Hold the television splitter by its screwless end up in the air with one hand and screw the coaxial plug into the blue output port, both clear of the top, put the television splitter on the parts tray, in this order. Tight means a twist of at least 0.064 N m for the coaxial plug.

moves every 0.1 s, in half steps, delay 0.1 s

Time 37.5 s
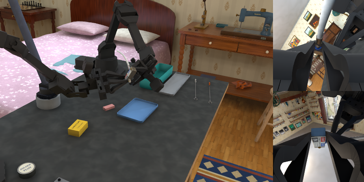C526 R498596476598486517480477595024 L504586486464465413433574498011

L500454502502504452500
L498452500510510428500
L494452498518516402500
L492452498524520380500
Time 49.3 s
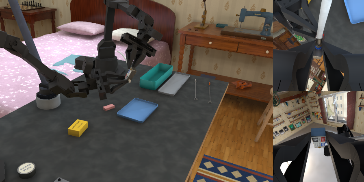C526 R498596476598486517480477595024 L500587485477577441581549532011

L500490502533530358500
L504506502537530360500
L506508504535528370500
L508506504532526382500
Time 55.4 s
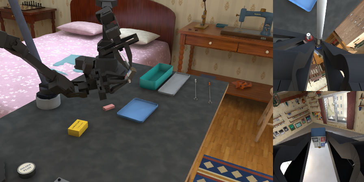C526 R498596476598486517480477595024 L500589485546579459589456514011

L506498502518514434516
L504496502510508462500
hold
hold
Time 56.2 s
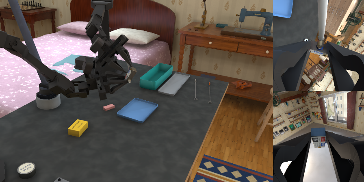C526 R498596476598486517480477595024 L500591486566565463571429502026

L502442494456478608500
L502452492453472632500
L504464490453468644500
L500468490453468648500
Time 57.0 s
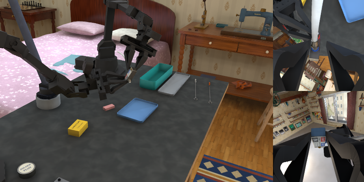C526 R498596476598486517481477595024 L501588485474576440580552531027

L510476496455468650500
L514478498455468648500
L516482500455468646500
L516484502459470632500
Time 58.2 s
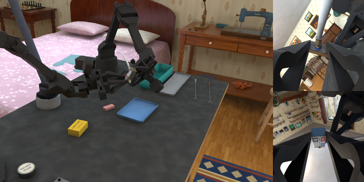C526 R498596476598486517481477595024 L504587485464464414433574496027

L500474502496498500474
hold
L498472502
hold
hold
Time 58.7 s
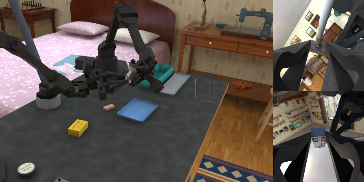C526 R498596476598486517481477595024 L504587485466464413432573496027

L496470502494500496500
hold
hold
L496470502494500494500
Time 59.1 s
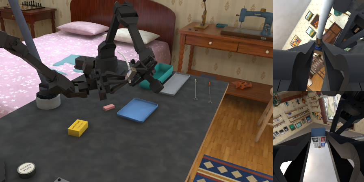C526 R498596476598486517481477595024 L504587485466464413432573496011

L498462504494502486500
L498456504496504472500
L498452502502508450500
L496452500508512428500
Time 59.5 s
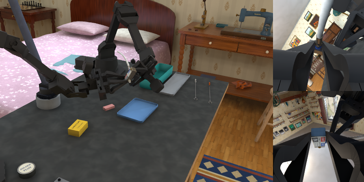C526 R498596476598486517480477595024 L504587485463466414435576497011

L492450498518516402500
L488452498524520380500
L484454498527524366500
L480456498529526360500
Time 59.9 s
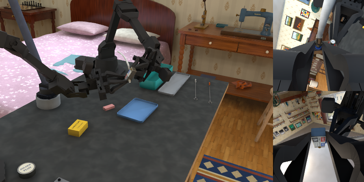C526 R498596476598486517480477595024 L503586485447496415473595512011

L480460498529528356500
L482462498529528356500
L484466498529528356500
L488468500529528356500
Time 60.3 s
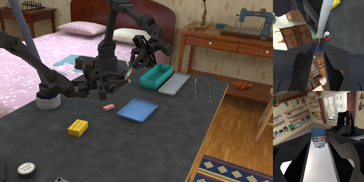C526 R498596476598486517480477595024 L501586484452551429546584530011

L492468500529528354500
L494472500529528356500
L500490502533530356500
L502506504537530360500
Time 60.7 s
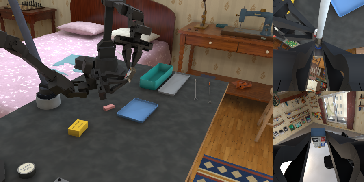C526 R498596477598486517480477595024 L500588485497585448593522530011

L506506506535528368500
L506504508534524384500
L508500504526520410500
L508496504518514436516
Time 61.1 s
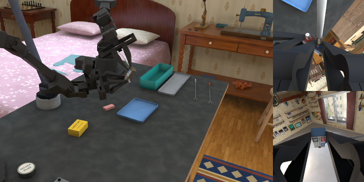C526 R498596477598486517480478595024 L500590486551576461585449513011

L506494502510508462500
hold
L504494500502502490500
hold
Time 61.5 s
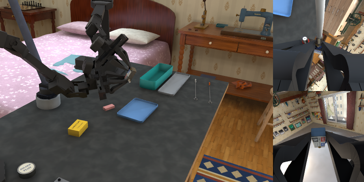C526 R498596476598486517480478595024 L500590486568563462569428504011

hold
L502488500498500500500
L502472498490498516500
L502456496480494536500
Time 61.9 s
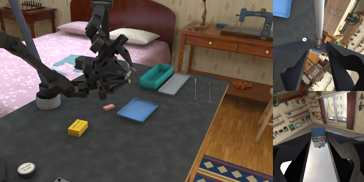C526 R498596476598486517480477595024 L501590486569562463568427503027

L504444494466486574500
L500440492454478608500
L498448492451472634500
L500462490453468644500
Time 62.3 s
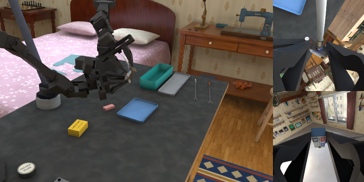C526 R498596476598486517480477595024 L500591485548579461587453512027

L498468492453468648500
L496468494453468650500
L498472492453468650500
L502478494455468650500
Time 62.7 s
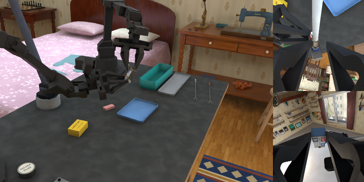C526 R498596476598486517480477595024 L501589485488583446590533530027

L506476494455468650500
L510474496455468650500
L514476498455468648500
L516480500455468646500
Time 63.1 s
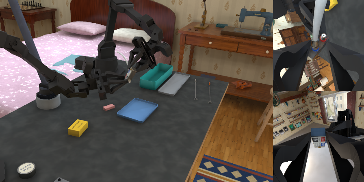C526 R498596476598486517480477595024 L501588485446539425529592527027

L514484500459470632500
L512488502464474614500
L508490502472480586500
L504492502480486558500
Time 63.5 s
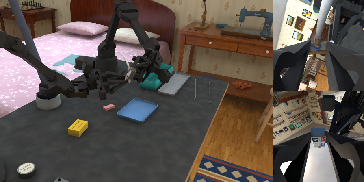C526 R498596476598486517480477595024 L503587485452482414455589506027

L504490502486492534500
hold
hold
hold
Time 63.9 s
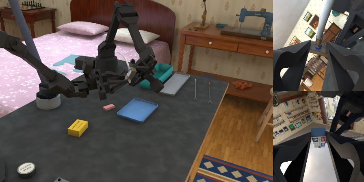C526 R498596476598486517480477595024 L504587485464464414433574497027

L500492500498500500474
hold
L498494500498500500500
hold
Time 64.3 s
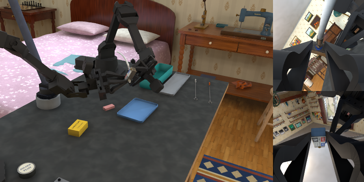C526 R498596476598486517480477595024 L504587485465463414433574496015

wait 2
L500488502
L500474502496500490500
L502460502498500476500
L500456502504504452500
L498454500510510430500
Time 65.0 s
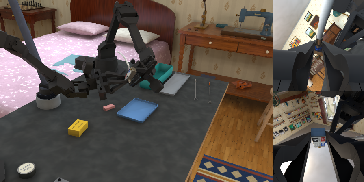C526 R498596476598487517480477595024 L504587485463465414434575497011

L494452500518516402500
L490452500524520380500
L486454498527524364500
L482456498529526358500
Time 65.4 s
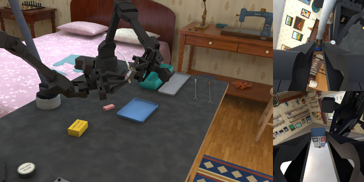C526 R498596476598486517480477595024 L503586485447495415472595512011

L482460498529526356500
L484462500529526356500
L486464500529528356500
L490466500529528356500
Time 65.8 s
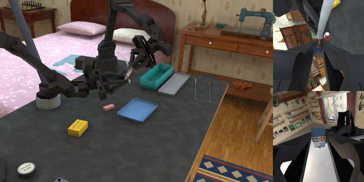C526 R498596477598486517480477595024 L501586484452551428545584530011

L494466500529528356500
L498470500529528356500
L502488502533530358500
L504502504537530360500
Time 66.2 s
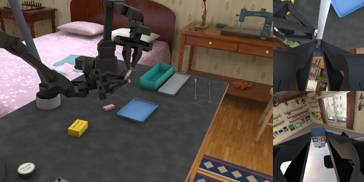C526 R498596477598486517480477595024 L499588485497585448593522530011

L506504504535528370500
L508500506532524382500
L508498504526520408500
L506496502518514434516
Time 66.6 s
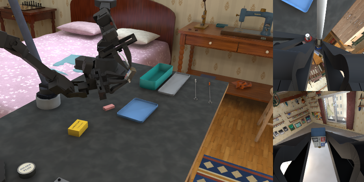C526 R498596477598486517480478595024 L500590486551577461586450513011

L504494502510508462500
L502492500
hold
L502488500498500500500
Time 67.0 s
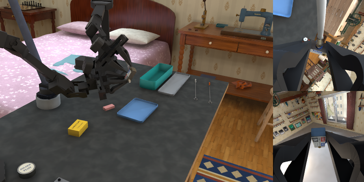C526 R498596476598486517480477595024 L500590486568563463569428504027

L502472498490498514500
L502454498478494536500
L504444494466486574500
L498440492454478608500
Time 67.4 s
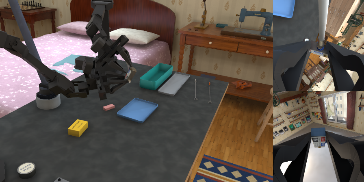C526 R498596476598486517480477595024 L500591486565567463573432504026

L498450490451474632500
L500464490453470644500
L500468492453468648500
L498466492453466650500
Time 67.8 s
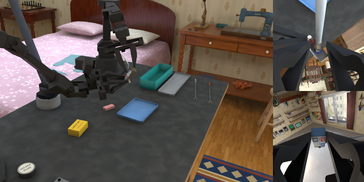C526 R498596476598486517480477595024 L500591486518588456597492523027

L498470492453468650500
L500476494455468650500
L506474496455468650500
L512474496455468650500
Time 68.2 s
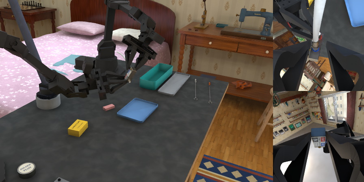C526 R498596476598486517480477595024 L500588485467571438572561532027

L514476498453468648500
L516480500455468646500
L516484502459470632500
L512488502464474614500
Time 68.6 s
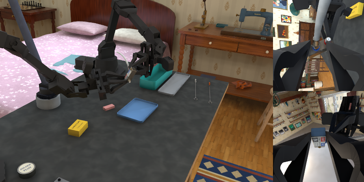C526 R498596476598486517480477595024 L502587485443507418487598517027

L508490502472480584500
L504492500478486558500
L502492500486492534500
hold
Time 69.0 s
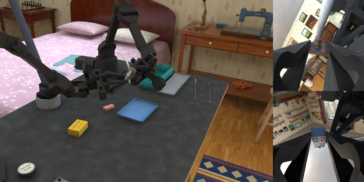C526 R498596476598486517480477595024 L503587485461468414438578499027

L500490502496498506500
hold
L500492502498500500474
hold
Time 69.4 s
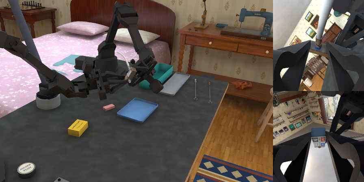C526 R498596476598486517480477595024 L504587485465463414432573496026

hold
hold
L498490500498500500500
hold
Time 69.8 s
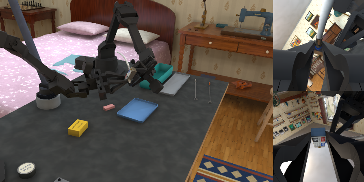C526 R498596476598486517480477595024 L504587485465463414432573496011

L498488502498500498500
L500474502496500488500
L500460502498500476500
L500454500502504454500
L498452500508510432500
L494452498516516406500
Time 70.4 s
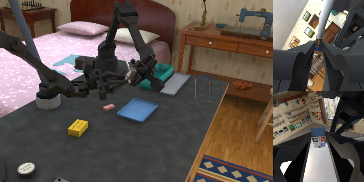C526 R498596476598487517480477595024 L504587485462468413438578499011

L490452498522520386500
L486454498527522370500
L482456498529524362500
L480458498529526358500
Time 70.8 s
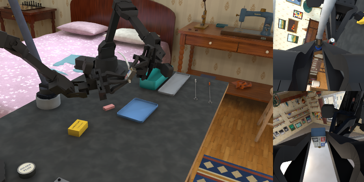C526 R498596476598487517480477595024 L503586484445506417486598516011

L482462498529526356500
L486464500529526358500
L488464500527526360500
L492466500527526366500
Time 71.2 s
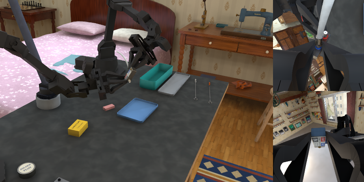C526 R498596476598486517480477595024 L501587484458560432557576532011

L496466500525524374500
L498472504524522384500
L500478506522522392500
L502490504524520402500
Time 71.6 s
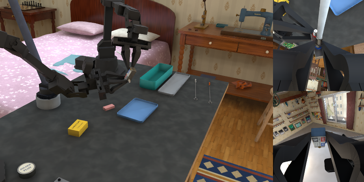C526 R498596477598486517480477595024 L499588485501586449594516529011

L504500504524520412500
L504500504522516422500
L506500504520516430500
L506500504518514438500
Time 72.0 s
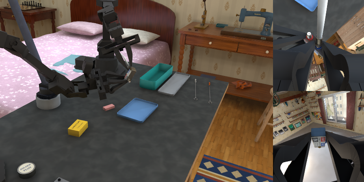C526 R498596477598486517480478595024 L500589485539582458592465518011

L506498502516512446500
L506496502514510454500
L504496502512508462500
L506496504508506472500
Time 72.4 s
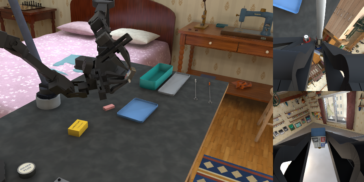C526 R498596476598486517480478595024 L500590485560570461578438509011

L508498504506502482500
hold
L510498504504500494500
hold
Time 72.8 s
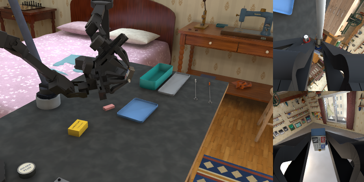C526 R498596476598486517480478595024 L499590485566564462571430505011

hold
hold
L510498504502500496522
hold
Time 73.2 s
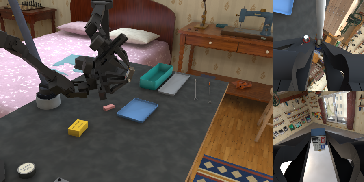C526 R498596476598486517480478595024 L499590485567564462571429505011

L508496504
hold
hold
hold
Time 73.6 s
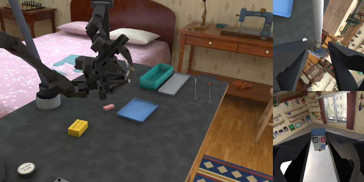C526 R498596476598486517480478595024 L501590486568564463570428504032

L494486498
L486472490496500500500
L470444488492500502500
L452406490488500502500
R502472500504498496500 L456386516488494510500
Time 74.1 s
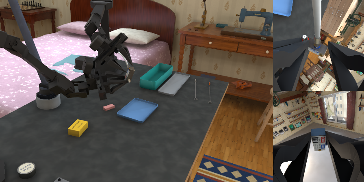C526 R498596476598486517480478595024 L499588485567564463570429504033

R502464500502496498500 L478376556492488520500
R504462506496490506500 L512386598492478532500
R508460510488484514500 L547414628494472540500
R510456518482476522500 L565446644494468546500
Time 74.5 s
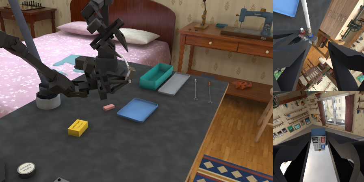C526 R498597477598489519479479595024 L494577491563570466575435507033

R514456524474468530500 L567472654494468550500
R516456530470462538500 L557486656490466552500
R518452532466460542500 L541492656486466554500
R514454532470462540500 L527498650480466554500
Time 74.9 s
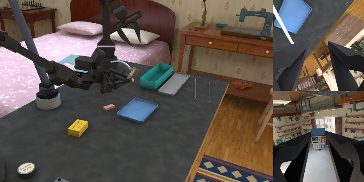C526 R501597481592516536465492593024 L506573516546586477588460524033

R510464528480470532500 L513500638476466552500
R504468524492478526500 L502500620472468548500
R502468520500486518500 L492498600472470540500
R504466516504490514500 L488496574474476532500
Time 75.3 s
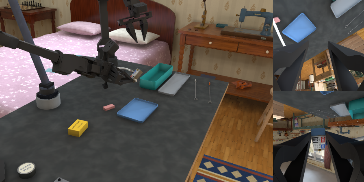C526 R502599485579542545450502587024 L509575538524594475589489544033

R508464514506494510500 L486494550480482522500
R510464512506496508500 L488492530484490512500
R510468510506498510500 L492492516490496506500
R508474510504496510500
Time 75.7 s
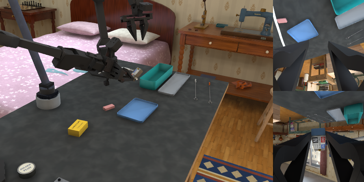C526 R502598486574547548445502584024 L508576546515594469585504553033

R508478512502496514500
R508482516500492518500
R508484522492484526500
R508494530484474538500
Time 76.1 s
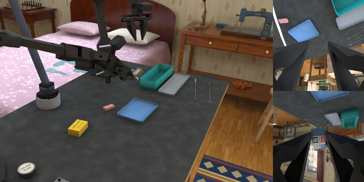C526 R503598488567556549440503580024 L508576546513594468585506553033

R508504538474466550500
R506528540468460554500
R506556540464458554500
R504580530470464544500
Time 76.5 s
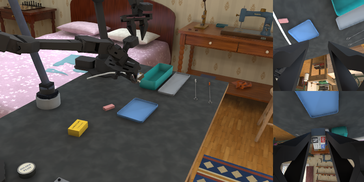C526 R504603493540579547425499566024 L508576546513594468585506553033

R502596520478474530500
R502592510490486516500
R506578506496494506500
R508560506
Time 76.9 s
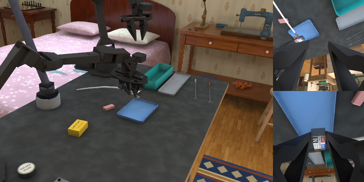C526 R503621495517590539417492555024 L508576546513594468585506553033

R506550502
R506538500
R504522500
R506508500
